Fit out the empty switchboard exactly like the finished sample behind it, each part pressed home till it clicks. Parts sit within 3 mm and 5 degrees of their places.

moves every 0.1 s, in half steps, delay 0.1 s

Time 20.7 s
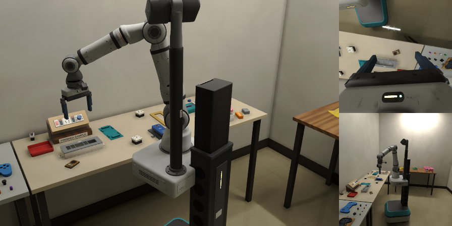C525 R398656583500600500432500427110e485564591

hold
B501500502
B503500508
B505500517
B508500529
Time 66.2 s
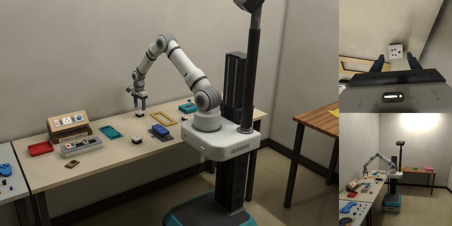C525 R449725756499600500427500568065e495603706

R498538498
R498528498500500500470
R500514500
hold
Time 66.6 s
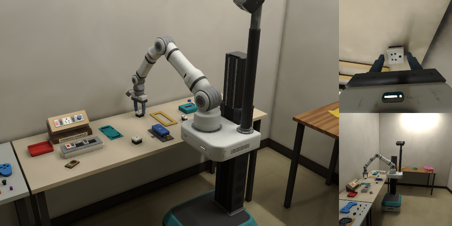C525 R448731755500600500427500568061e493606708

R500500500
hold
hold
R500494500500502500490
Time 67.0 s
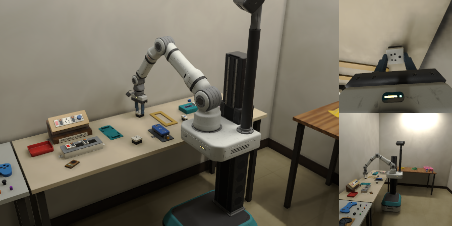C525 R448731755500600500427500568045e493606708

R500466500500502500490
R497434495
R481418469
R462422439500502498500
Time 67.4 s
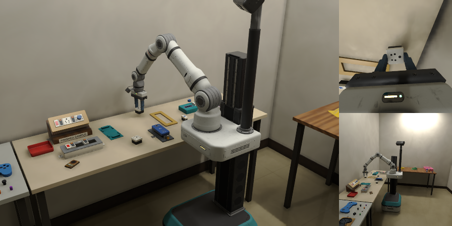C525 R447720753499600500427499569045e495600703

R444448414500504498500
R435476402500506500500
R432492396500508500500
R432498394498508500500
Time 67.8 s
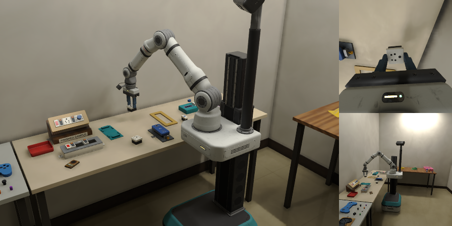C525 R436713736500600500430500571045e493594694

R432500394498506500500
R432500396500508502500
R432500394500508502500
R434498394498508500500
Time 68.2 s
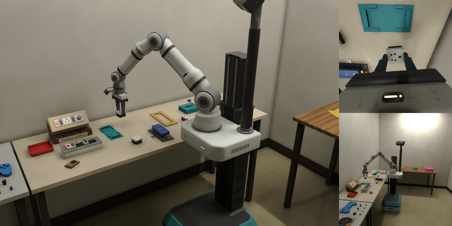C525 R420713710500600501435499576045e483594679

R434500394498506500500
R432500396498506500500
R434500394500508500500
R432498394500508502500
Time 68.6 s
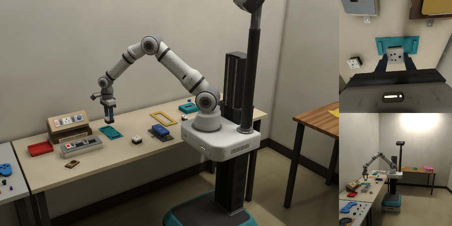C525 R407713691500600500438500578045e478596671

R434500394500508502500
R432498396498506500500
R432500396498506500500
R432500396498508500500
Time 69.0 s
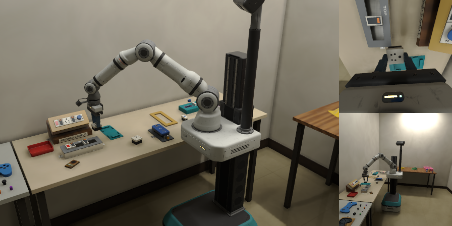C525 R393713668500600500442500582045e470602659

R434502396
R437508399500504502500
R449518419
R465524444
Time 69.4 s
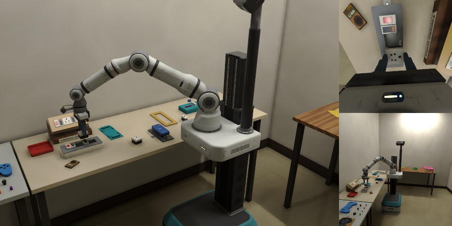C525 R379714646500600500446500584045e463612648

R482518473
hold
hold
hold
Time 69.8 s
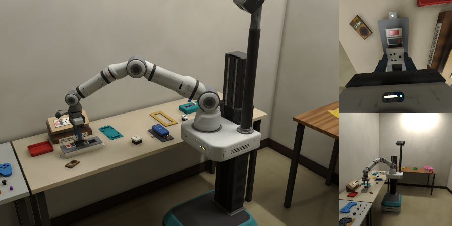C525 R376717641500600500446500584045e459618644

hold
hold
R502514502500502500500
R502528502
R502534502
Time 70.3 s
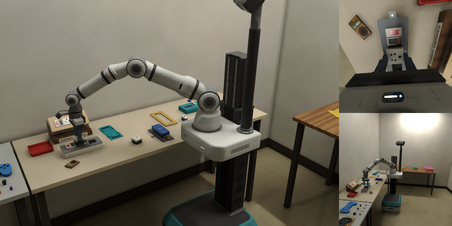C525 R376719641500600500447500584045e459618644

R500528500
R500526500
R502528500
R502528500
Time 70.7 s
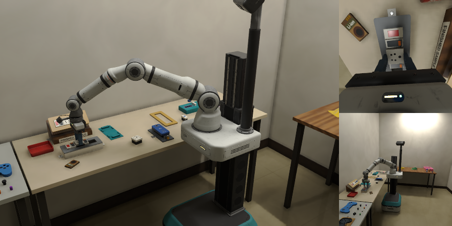C525 R376726641499600500446499584045e457622644

R502528500
R502534500
R502544500
R502546500
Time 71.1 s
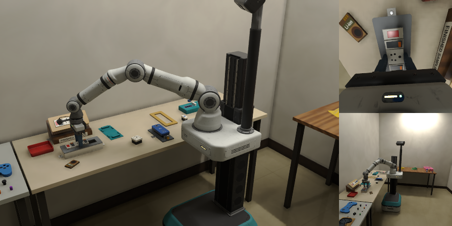C525 R376727641499600500446499584045e457624644

R502542500
R502522500
R502502500
R502498500
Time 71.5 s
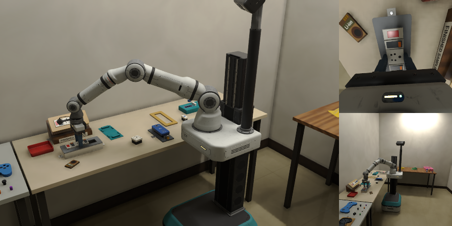C525 R376727641499600500446499584045e457623644

hold
hold
R502496500
R502494500
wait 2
R502494500500500498510
hold
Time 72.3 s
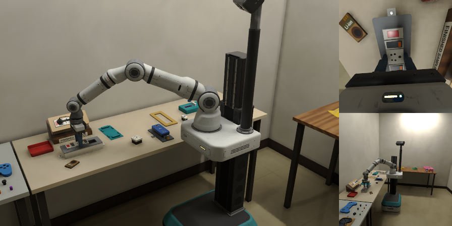C525 R376727641499600500446499584045e457622644

hold
hold
R500492502
R500472502
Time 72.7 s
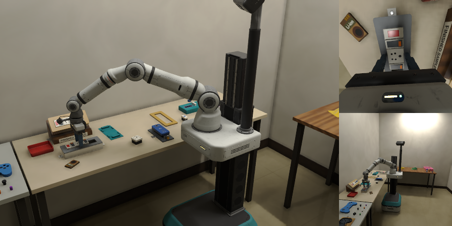C525 R376726641499600500446500584055e457622644

R517462504
R546468512
R577480522500498500510
R601490531500494500500
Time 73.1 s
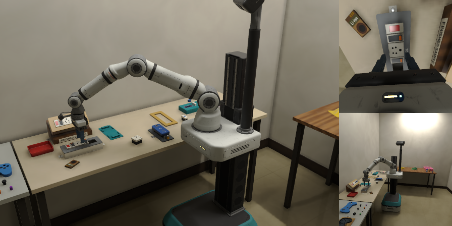C525 R380720643499600500446500584055e461615645

R616496534500492498500
R620498535500492498500
R618498535502492498500
R620500535502492500500
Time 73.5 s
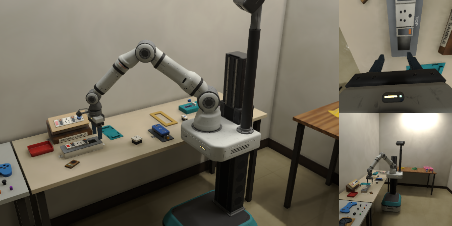C525 R403719649499600499442500582065e472598648

R620500535500492500500
R620500535500490498500
R618502535500492498500
R618508534500492498500
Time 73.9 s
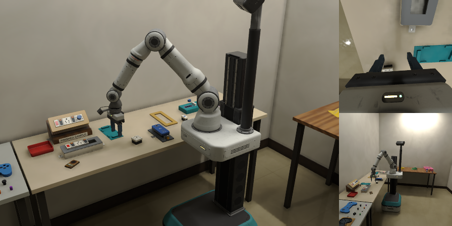C525 R429719657499600500437500578065e485586652

R603516531
R577526522502496498500
R544526513
R519514504
